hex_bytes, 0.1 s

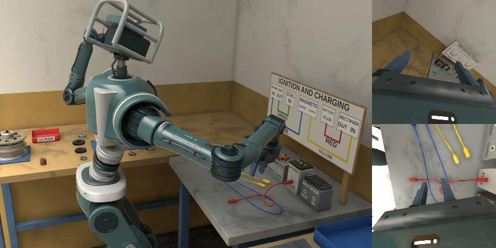R 277 617 1224, -15 96 25, 85 -1 52, 34. L -229 269 1758, 92 29 28, 38 -41 -83, 110. Base. Camera 732, 1 34 94, 100 -3 0

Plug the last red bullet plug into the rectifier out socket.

81A7A68128638116B5B1B800800800800800800000800800800
